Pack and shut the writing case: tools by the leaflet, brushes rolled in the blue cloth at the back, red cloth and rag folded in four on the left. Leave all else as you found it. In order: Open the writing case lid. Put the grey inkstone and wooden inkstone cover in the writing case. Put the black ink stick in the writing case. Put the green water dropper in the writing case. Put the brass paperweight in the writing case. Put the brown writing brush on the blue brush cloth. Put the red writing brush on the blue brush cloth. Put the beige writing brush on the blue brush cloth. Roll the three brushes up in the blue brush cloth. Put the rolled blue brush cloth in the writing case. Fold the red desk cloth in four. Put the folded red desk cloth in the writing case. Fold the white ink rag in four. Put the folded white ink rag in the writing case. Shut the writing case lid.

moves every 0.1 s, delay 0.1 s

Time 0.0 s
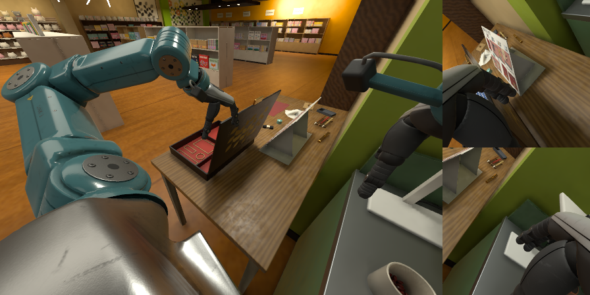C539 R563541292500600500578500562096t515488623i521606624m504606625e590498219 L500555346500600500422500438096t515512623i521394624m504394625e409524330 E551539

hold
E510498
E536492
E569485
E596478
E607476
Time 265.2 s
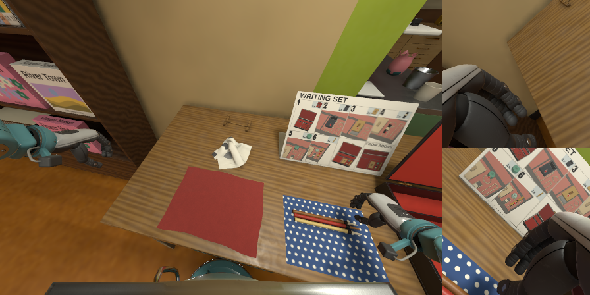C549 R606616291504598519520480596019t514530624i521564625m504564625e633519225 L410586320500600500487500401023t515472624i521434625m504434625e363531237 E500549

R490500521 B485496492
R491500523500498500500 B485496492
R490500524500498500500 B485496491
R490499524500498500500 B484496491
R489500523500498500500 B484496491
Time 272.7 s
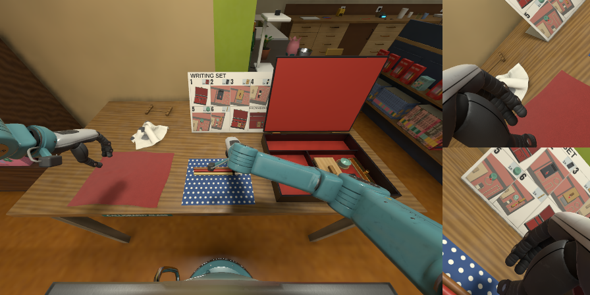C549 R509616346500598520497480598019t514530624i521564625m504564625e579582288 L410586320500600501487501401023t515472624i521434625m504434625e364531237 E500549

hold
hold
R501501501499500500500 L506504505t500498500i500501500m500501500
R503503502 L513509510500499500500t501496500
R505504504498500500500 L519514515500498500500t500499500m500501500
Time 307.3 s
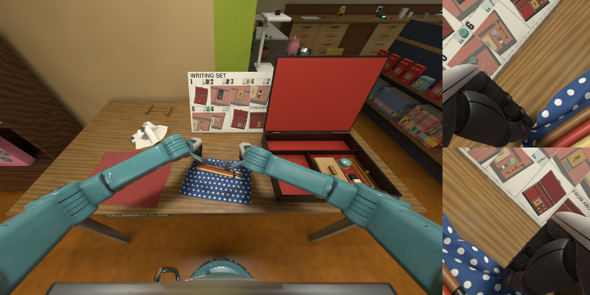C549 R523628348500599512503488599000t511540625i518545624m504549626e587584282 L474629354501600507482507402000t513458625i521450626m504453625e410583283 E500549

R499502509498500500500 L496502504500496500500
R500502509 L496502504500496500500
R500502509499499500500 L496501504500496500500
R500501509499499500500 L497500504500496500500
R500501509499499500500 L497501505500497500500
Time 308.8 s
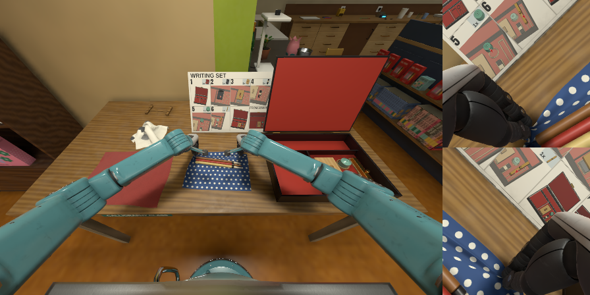C549 R522630363500600506499494600000t511540625i518545624m504549626e580581289 L470630362500600506497506400000t513458625i521450626m504453625e414583285 E500549

R499500509500499500500 L499500505499499500500
R499500508 L499501505499498500500
R499500507499499500500 L499501505
R499500506 L499500504
R499500505 L499500503
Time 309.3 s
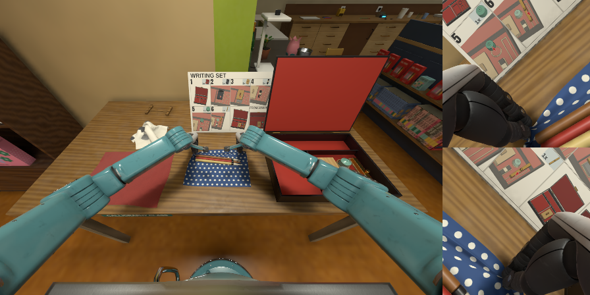C549 R521630367500600505497495600000t511540625i518545624m504549626e577579290 L469630365500600505500505400000t513458625i521450626m504453625e416582287 E500549

L500500501500499500500
L500500500
hold
hold
hold
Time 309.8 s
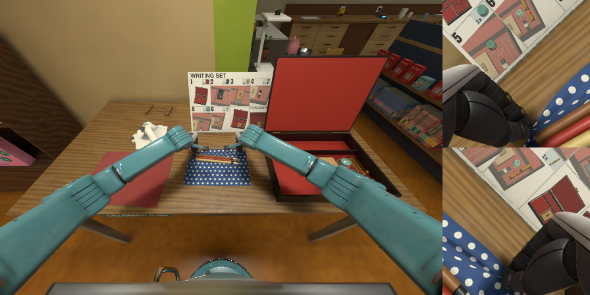C549 R521630368500600505497495600000t511540625i518545624m504549626e576579291 L469630366500600505500505400000t513458625i521450626m504453625e417582287 E500549

hold
hold
hold
hold
hold
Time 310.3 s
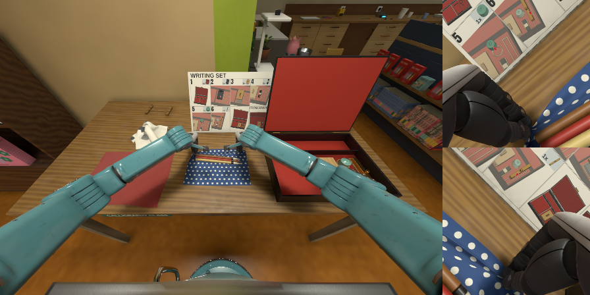C549 R521630368500600505497495600000t511540625i518545624m504549626e576579291 L469630365500600505500505400000t513458625i521450626m504453625e416582287 E500549

hold
hold
hold
hold
hold
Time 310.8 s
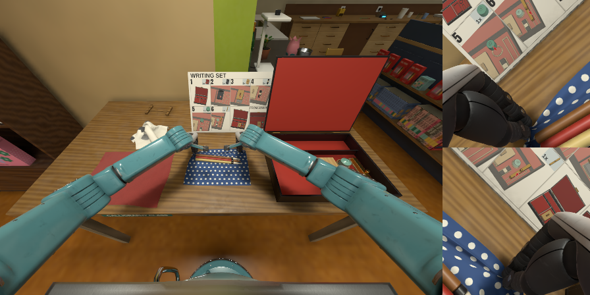C549 R521630368500600505497495600000t511540625i518545624m504549626e576579291 L469630365500600505500505400000t513458625i521450626m504453625e416582287 E500549

hold
hold
hold
hold
hold
hold
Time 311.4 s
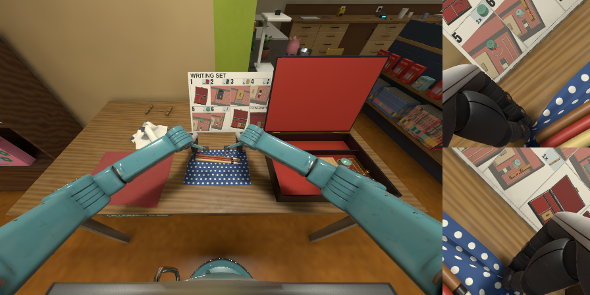C549 R521630368500600505497495600000t511540625i518545624m504549626e576579291 L469630365500600505500505400000t513458625i521450626m504453625e416582287 E500549

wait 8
R500499499 L500499500
R500498498501500500500 L500498499501500500500
R500498497 L500496499
R500497496501501500500 L500496499501501500500
R500497496501502500500 L500496499502501500500
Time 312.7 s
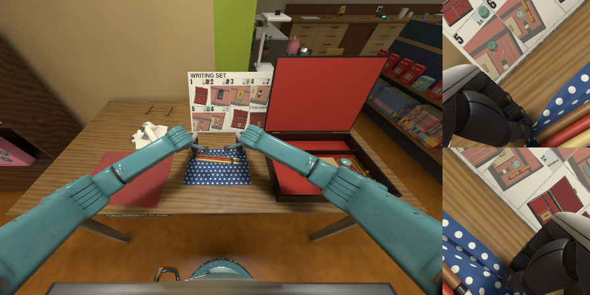C549 R521630367500600506497494600000t511540625i518545624m504549626e577579291 L469629365500600506500506400000t513458625i521450626m504453625e416582287 E500549

R500496496 L500496498
R500496496502501500500e505498499 L500496497502500500500
R501496496502501500500 L500496498
R501496496501501500500 L501496498501501500500
R500497496501501500500 L500496498501501500500
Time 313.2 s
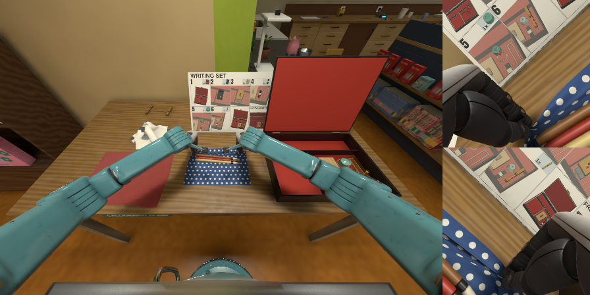C549 R521628365500600509499491600000t511540625i518545624m504549626e579579290 L469627364500600509499509400000t513458625i521450626m504453625e415582286 E500549

R500496496502501500500 L500496498502500500500
R500496496502501500500 L500496497
R500496496 L500496497502500500500
R500496497502501500500 L500496498502500500500
R500496497502500500500 L500496498502500500500
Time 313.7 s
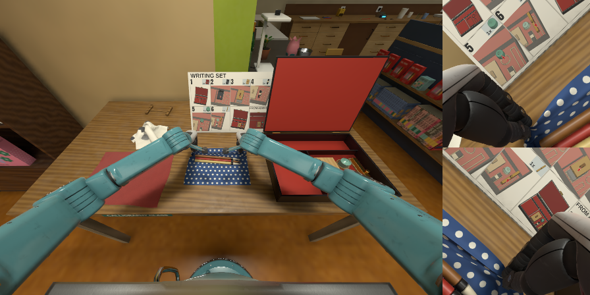C549 R521626363500599511501489599000t511540625i518545624m504549626e580580289 L469625363500599512499512401000t513458625i521450626m504453625e413583285 E500549

R500496496502500500500 L500496498e496497500
R500495496502500500500 L500496497502500500500
R500495497502500500500 L499496498
R500496497 L499497497502500500500
R500497498501500500500 L500496498
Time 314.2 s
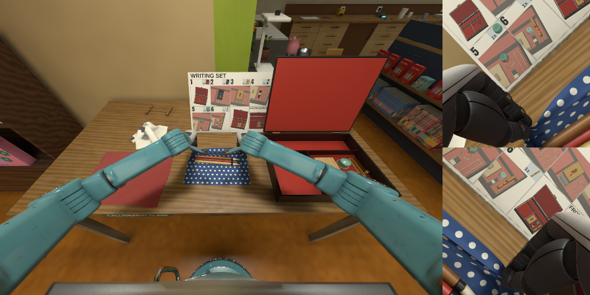C549 R521623361500599515501485599000t511540625i518545624m504549626e582580288 L469623362500599515499515401000t513458625i521450626m504453625e411582284 E500549

R500497498502500500500 L500497498501500500500
R500498498
R500499499
hold
hold
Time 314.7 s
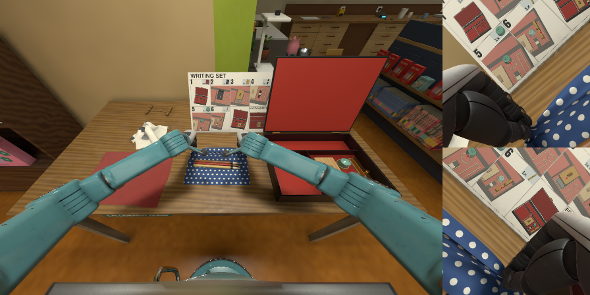C549 R521622361500598517501483598000t511540625i518545624m504549626e583581287 L469622362500599517499517401000t513458625i521450626m504453625e411582284 E500549

hold
hold
hold
hold
hold
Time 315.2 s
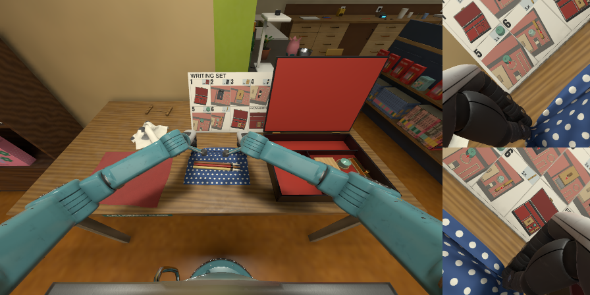C549 R521622361500598517501483598000t511540625i518545624m504549626e583581288 L469622362500599517499517401000t513458625i521450626m504453625e411582284 E500549

hold
hold
hold
hold
hold
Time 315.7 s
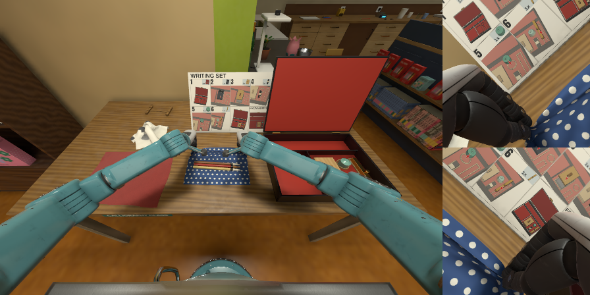C549 R521622361500598517501483598000t511540625i518545624m504549626e583581288 L469622362500599517499517401000t513458625i521450626m504453625e411582284 E500549

hold
hold
hold
hold
hold
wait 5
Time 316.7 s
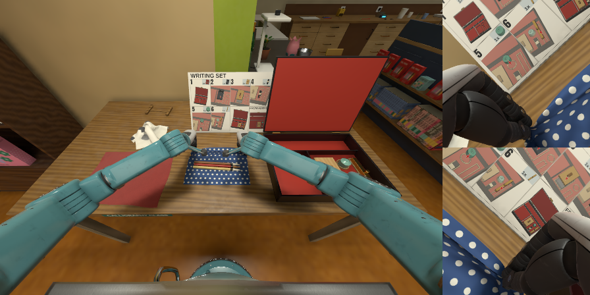C549 R521622361500598517501483598000t511540625i518545624m504549626e583581288 L469622362500599517499517401000t513458625i521450626m504453625e411582284 E500549

hold
hold
hold
hold
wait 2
R500500498501500500500 L500500498502500500500
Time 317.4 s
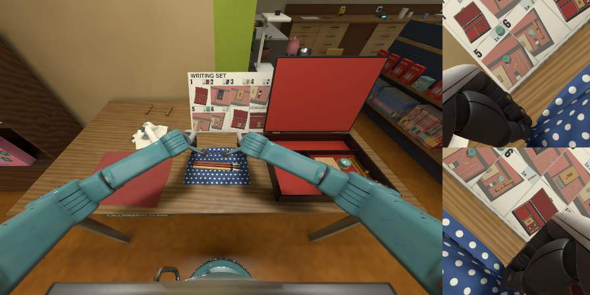C549 R521622361500598517501483598000t511540625i518545624m504549626e583581288 L469622362500599517499517401000t513458625i521450626m504453625e411582284 E500549

R500500496502500500500 L500500496503500500500
R501500495503500500500 L500500495503500500500
R501500494503500500500 L500500495503500500500
R500500493504500500500 L500500494504500500500
R499500492504500500500 L500500493505500500500
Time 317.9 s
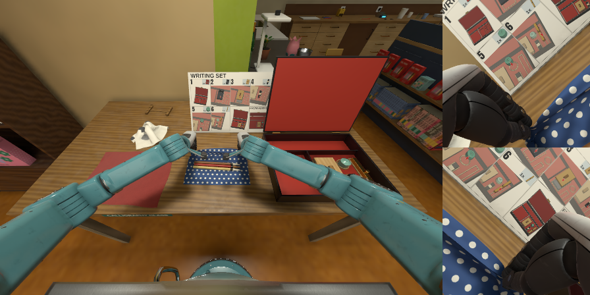C549 R521622359500598521501479598000t511540625i518545624m504549626e584582286 L469622360501598521499521402000t513458625i521450626m504453625e409584282 E500549

R500500492504500500500 L500501493505500500500
R501501493505500500500 L500501493505500500500
R500501493505500500500 L500501493505500500500
R500501493505500499500 L499501493505500500500
R500501492505500499500 L499501494505500500500
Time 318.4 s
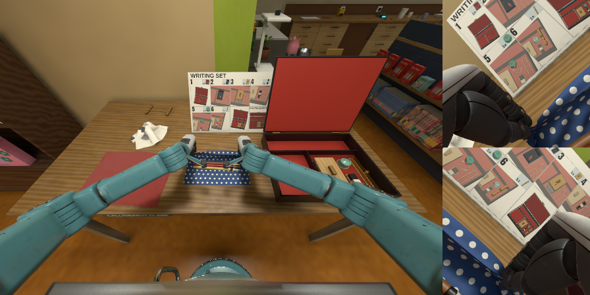C549 R521622355500596529501471596000t511540625i518545624m504549626e586585282 L469622357501595530499530405000t513458625i521450626m504453625e407586278 E500549

R500502492506500500500 L500502494505500500500
R500502493506501500500 L500502494506500500500
R500503493506501500500 L500502493506500500500
R500502493506500500500e504503495 L500502494506500500500
R500503493506500500500 L500503494505500500500
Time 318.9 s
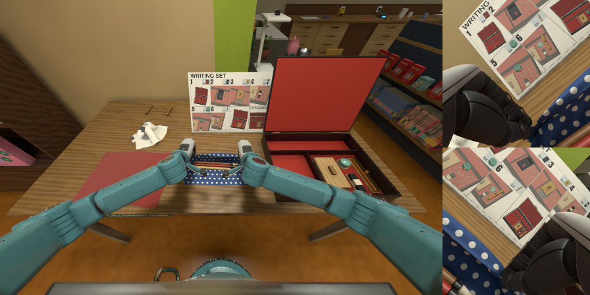C549 R521622352501592539502461592000t511540625i518545624m504549626e587588279 L469622354501592540499540408000t513458625i521450626m504453625e405589273 E500549

R500504493506500500500 L500504494505500500500
R500504493505500500500 L500504494505500500500
R500503493505500500500 L500503494505500500500
R500503493505500500500 L500503494505500500500e497502494
R500504493505500500500 L500503494505500500500
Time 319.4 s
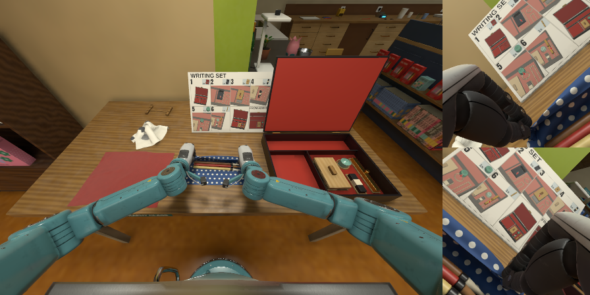C549 R521624348501588548502452588000t511540625i518545624m504549626e589590275 L469624351501588548499548412000t513458625i521450626m504453625e405592269 E500549

R500504493504500500500 L500504494504500500500
R500504494504500500500 L500505494503500500500
R500504494504500500500 L500504495504500500500
R500505494503500499500 L500504495504500500500
R500504494503500500500 L500504495503500500500
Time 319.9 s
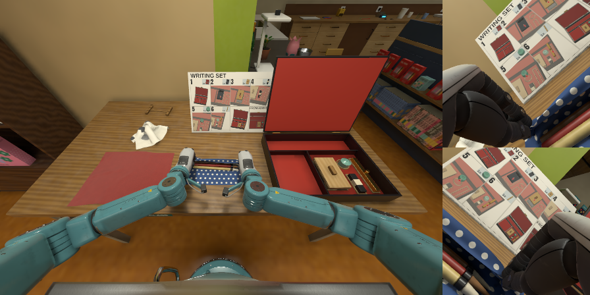C549 R521626345501583555502445583000t511540625i518545624m504549626e589592272 L469626348501584555499555416000t513458625i521450626m504453625e404593265 E500549

R500504494503500500500 L500504495503500500500
R500504494503500500500 L500505495503500500500
R500504494503500500500 L499504496503500500500
R500504495503500500500 L500503496503500500500
R500503496 L500503497502500500500
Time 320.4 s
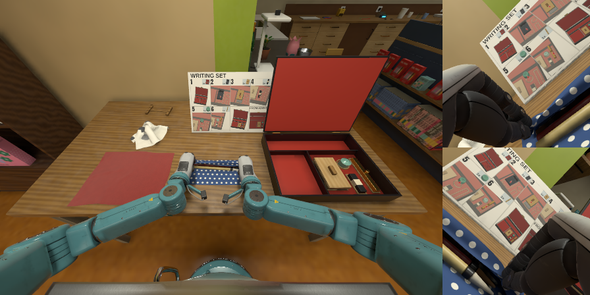C549 R521628342501580560502440580000t511540625i518545624m504549626e589594269 L469628346501580560499560420000t513458625i521450626m504453625e404595262 E500549

R500502497501500500500 L500503498
L500502499501500500500
hold
L500500500
hold
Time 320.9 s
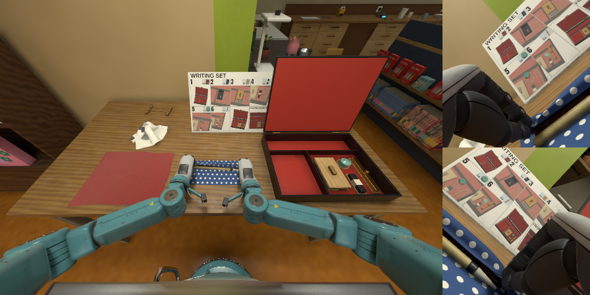C549 R521629341501579561502439579000t511540625i518545624m504549626e589595268 L469629344501579562499562421000t513458625i521450626m504453625e404596261 E500549

hold
hold
hold
hold
hold
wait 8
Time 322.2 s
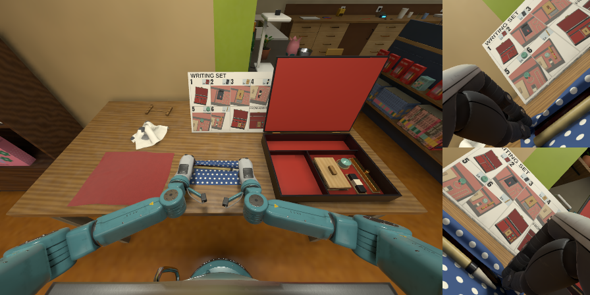C549 R521629341501579561502439579000t511540625i518545624m504549626e589595268 L469629345501579562499562421000t513458625i521450626m504453625e404596261 E500549

hold
hold
hold
hold
hold
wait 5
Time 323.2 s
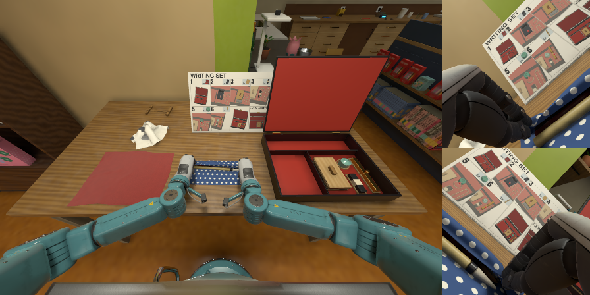C549 R521629341501579561502439579000t511540625i518545624m504549626e589595268 L469629345501579562499562421000t513458625i521450626m504453625e404596261 E500549

hold
hold
R500500499 L500501499
R500501498 L500501498
R500502497 L500502497
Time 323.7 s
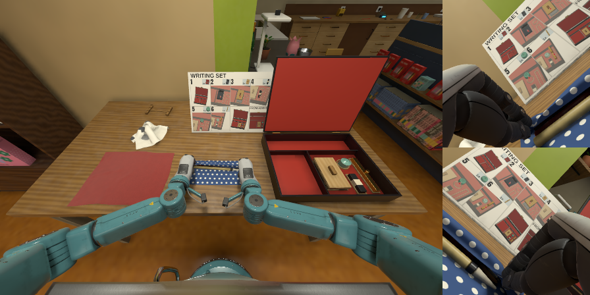C549 R521629341501579561502439579000t511540625i518545624m504549626e589595267 L469629344501579562499562421000t513458625i521450626m504453625e404596261 E500549

R500503497 L500502496
R500503497 L500503496
R500503497 L500503496
R500503497 L499503496
R500503497 L499503497
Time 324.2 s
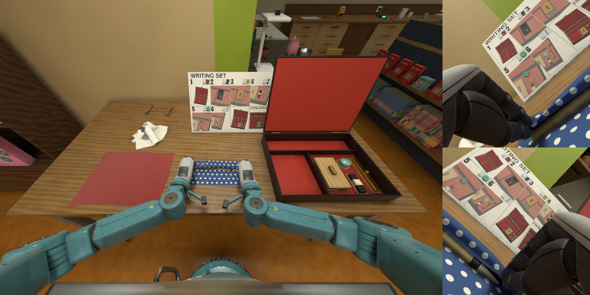C549 R521630339501579561502439579000t511540625i518545624m504549626e589595267 L469630343501579562499562421000t513458625i521450626m504453625e404596259 E500549

R500502497 L500502497
R500501498
hold
L500501500
hold
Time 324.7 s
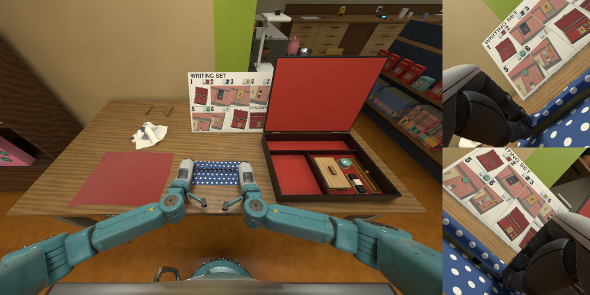C549 R521631338501579561502439579000t511540625i518545624m504549626e589596266 L469631341501579562499562421000t513458625i521450626m504453625e404596258 E500549

hold
hold
Rm500493496 L500499500
Rt505513495i502496498m500498497 L500499500499500500500t503490497i499506498m500500499
R500499500499500500500t504501498i503507501m500507499 L500499499t502502499i500495500m500491500
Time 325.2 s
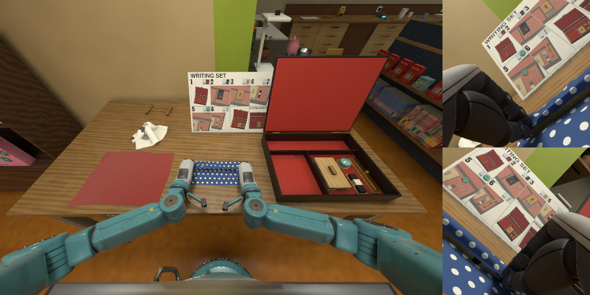C549 R521631338501579561502439579000t511540625i518545624m504549626e589596266 L469631341501579562499562421000t513458625i521450626m504453625e404597258 E500549

R500498499t504491500i501516502m501513499e501497504 L500499499499500500500t502511500i500491499m499484500
R500498499498500500500t504488501i501516502m500513500 L500499499498500500500t502513500i500486500
Ri501513501 L500498500t501512500i500486499m500490500
R500499500499500500500 L500498500499500500500t500505500i500492500
R500499500499500500500t500499500m500501500 L500499500499500500500m501498500
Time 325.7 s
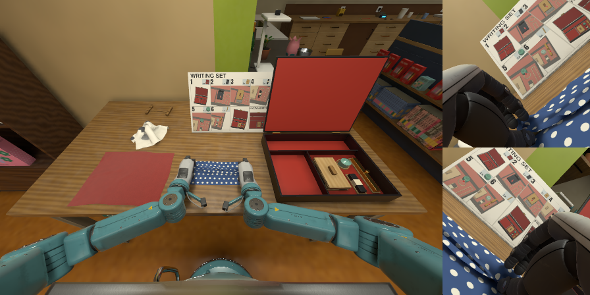C549 R521630338501580559502441580017t515530625i521561626m504564625e590595267 L469630341501580560499560420017t515470624i521438625m503438625e403596259 E500549

hold
hold
hold
R500500497 L500499497
R500499493499500500500 L500499493499500500500
R500498490498500500500 L500498490498500500500e495498499
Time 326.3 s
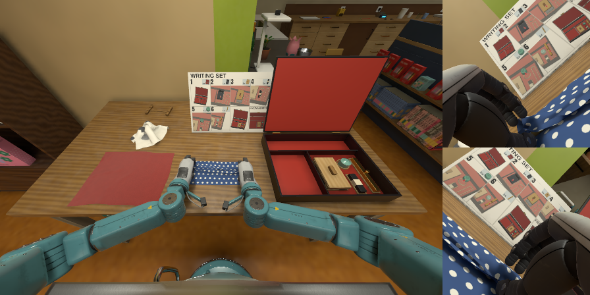C549 R521630337501581559502441581020t515529625i521564625m504565625e590595267 L469630340501581559499559419021t515471624i521435625m504436625e403596259 E500549

R500496490498500500500 L500496489498500500500
R500494490498500500500 L499494490497500500500
R500492490497500500500 L499493490497500500500
R500491491496500500500 L500491491497500500500
R500489492496500500500 L501489491496500500500
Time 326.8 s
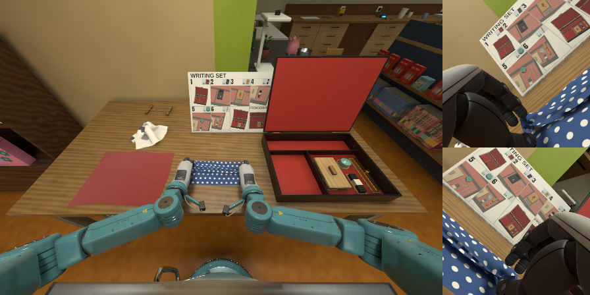C549 R521627332501583555502445583020t515529625i521564625m504565625e592595265 L469627335501583555499555417021t515471624i521435625m504436625e401595258 E500549

R500488494497500500500 L500488493496500500500
R500487496497500500500 L500487494497500500500
R499486497497500500500 L500487496497500500500
R499486497497500500500 L500487497
R500488498498500500500e500495507 L500487498498500501500
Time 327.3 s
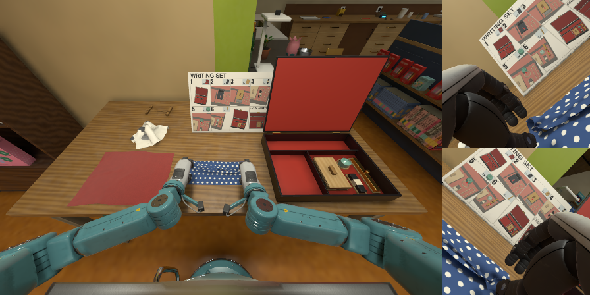C549 R521621328501587550502450587020t515529625i521564625m504565625e592594266 L469621331501587550499550413021t515471624i521435625m504436625e399594258 E500549

R500489499498500500500e500495507 L500488498498500500500
R500491500 L500491499498500500500
R500493500499500500500 L500494500
R500496500 L500496501
hold
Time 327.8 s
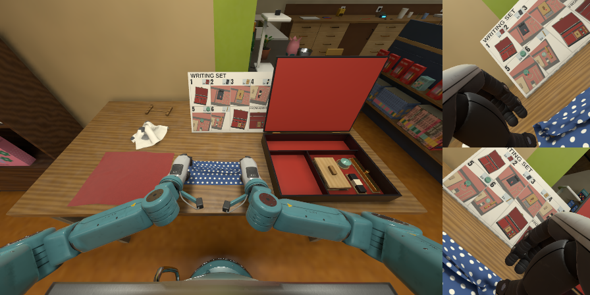C549 R521616328500588547501453588020t515529625i521564625m504565625e593593269 L469616330501588547498547412021t515471624i521435625m504436625e399593260 E500549

hold
hold
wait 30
R497500504498500501500t500497500i500503500m500503500 L504500503498501499500t500503500i500496500m500496500
R495500508496500503500t500491500i500509500m500509500 L509500507495502497500t500509500i500491500m500490500
R493500511494499505500t500486500i500514500m500514500 L512500511494502495500t500514500i500486500m500485500
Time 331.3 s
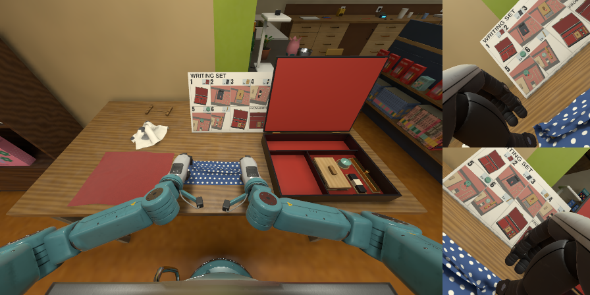C549 R521615328500589546502454589021t515529625i521565625m504565625e592592269 L469616331502589546498546411022t515472624i521435625m504435625e399593261 E500549

R492501513493499506500t500486500i500513500m500513500 L514501512493503495500t500513500i500488500m500487500e507497515
R492502514492499507500 L514502514492503494500e507495516
R492503515492499508500 L514503515491503493500
R493504515492499508500 L513504515491504493500
R494505514492499507500 L511505515491504494500
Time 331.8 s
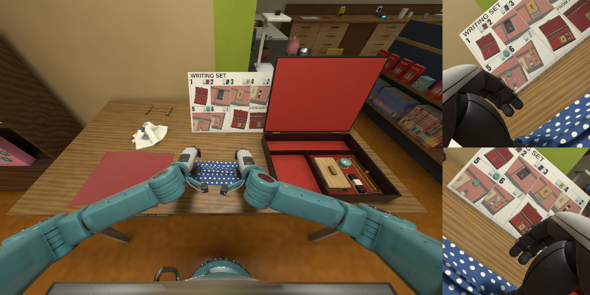C549 R516617335489593534505466594052t515513625i521580625m504581625e590591273 L477617337513593533498534406052t515487624i521420625m504419625e404591268 E500549

R495506514492499507500 L508506515492504493500
R496507514492499508500 L506507514492504493500
R498508514492499508500 L504508514491503493500
R499509514492499507500 L503509514491503494500
R500513512492500505500 L501512513492502496500
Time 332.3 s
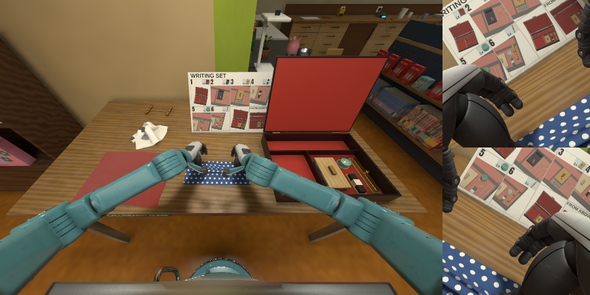C549 R513620342476595520507481598053t515513625i521580625m504581625e589590275 L482620344526595517494519402053t515487624i521420625m504419625e406589273 E500549

R500516511492500502500 L500516511492501498500
R500516508494500501500e496497507 L500516508493500499500
R500513506496500500500 L500513506495500500500
R501508502497500500500 L500508503
hold
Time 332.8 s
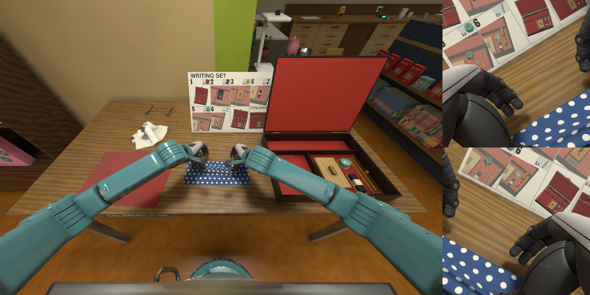C549 R513627346471595508507494600053t515513625i521580625m504581625e587588278 L482628349530595503493505400053t515487624i521420625m504419625e408588277 E500549

hold
hold
R500502500 L500501500
R500504500 L500504500
R500506500 L500506500
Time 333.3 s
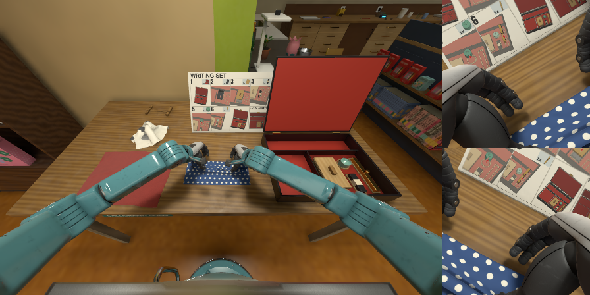C549 R513629346471596507507495600053t515513625i521580625m504581625e587588278 L482629349530595503493505400053t515487624i521420625m504419625e409588277 E500549

R500507500 L500507500
R499508500 L500508500
R500508500 L500508500
R500506500 L500506500
R500503501 L500504500
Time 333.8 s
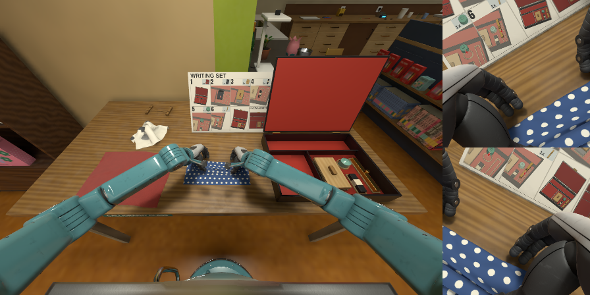C549 R513632346471596507507495600053t515513625i521580625m504581625e586589277 L482632349530595503493505400053t515487624i521420625m504419625e409589276 E500549

hold
R500501500
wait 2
Rt500502500i500499500m500499500 Lt500498500i500501500
Rt500507500i500494500m500494500 Lt500493500i500506500m500506500
Rt500512500i500489500m500489500 Lt500489500i500511500m500512500
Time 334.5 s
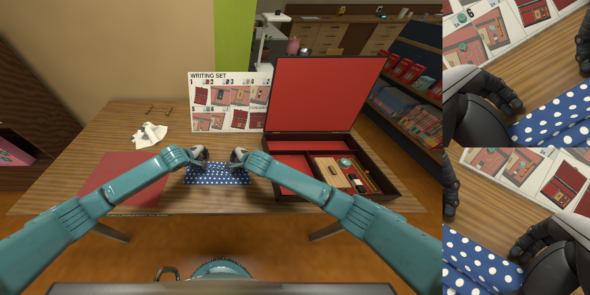C549 R513633347471595507507495600053t515513625i521580625m504581625e586590277 L482633349530595503493505400052t515487624i521420625m504419625e410589276 E500549

Rt500505500i500498500m500499500 Lt501496500i500502500m500501500
Rt500509498i500495499m500497499 Lt501492498i500504499m500502499
Rt500510498i499494499m500497499 Lt500497500i500503500m500504500
Rt500505499i500495499m500497500 Lt500499500i500503500m500502500
Rt500502500i500498500 Lt500497500i500504500m500502500
